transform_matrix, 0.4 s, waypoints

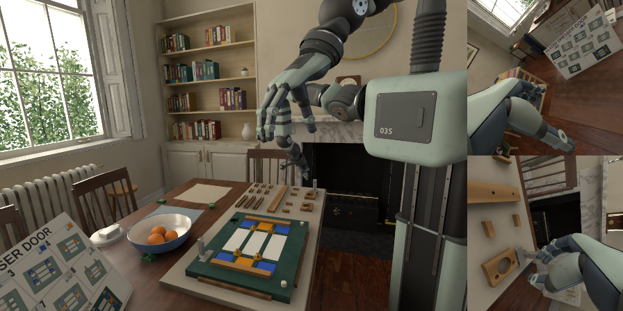R -35 -534 130, -36 28 -89, -61 -79 0, 27, tips 13 20 105, 20 59 105, 5 59 105, -9 34 55. L 554 71 484, 0 0 -100, -100 0 0, 81, tips 13 10 103, 18 -89 104, 3 -89 105, -11 -90 102. Base. Camera 802 386 539, -42 -88 -23, -90 44 -6
right matrix: 0.704 -0.612 -0.360 -0.035 -0.543 -0.791 0.284 -0.534 -0.459 -0.004 -0.889 0.130; gripper: 0.027; thumb: 0.013 0.020 0.105; index: 0.020 0.059 0.105; middle: 0.005 0.059 0.105; ring: -0.009 0.034 0.055
left matrix: 0.000 -1.000 -0.003 0.554 -1.000 0.000 0.000 0.071 0.000 0.003 -1.000 0.484; gripper: 0.081; thumb: 0.013 0.010 0.103; index: 0.018 -0.089 0.104; middle: 0.003 -0.089 0.105; ring: -0.011 -0.090 0.102
base: 0.000 0.000 0.000

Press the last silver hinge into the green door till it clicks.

right matrix: 0.549 -0.759 -0.349 -0.119 -0.652 -0.651 0.388 -0.563 -0.522 0.015 -0.853 0.113; middle: 0.005 0.058 0.105
left matrix: 0.001 -1.000 -0.004 0.554 -1.000 -0.001 0.001 0.071 -0.001 0.004 -1.000 0.484
